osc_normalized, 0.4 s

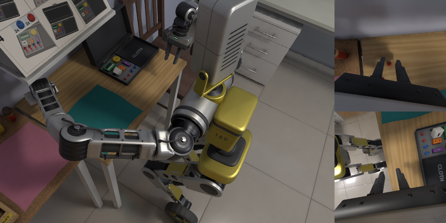R 271 -165 132, 1 34 -94, 100 -2 0, 32. L 641 244 38, 49 -19 -85, -36 -93 0, 30. Base. Camera -42 586 939, 20 -52 -83, -87 -48 9

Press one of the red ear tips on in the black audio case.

[0.000, 0.000, 0.000, 0.000, 0.000, 0.000, 0.42, 0.000, 0.002, -0.083, 0.000, 0.000, 0.000, 0.46, 0.000, 0.000, 0.000]
